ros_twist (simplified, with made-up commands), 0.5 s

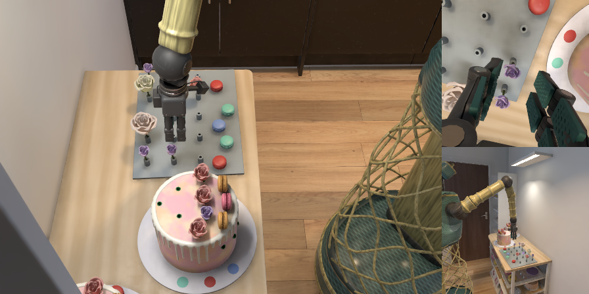R 638 -450 168, 4 -2 -100, 53 85 1, 43. Camera 1009 277 1169, -34 -49 -80, -82 58 0

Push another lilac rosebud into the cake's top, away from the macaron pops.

twist: {linear: {x: -0.002, y: -0.006, z: -0.065}, angular: {x: 0.00, y: -0.01, z: 0.00}}
gripper: {position: 0.043}
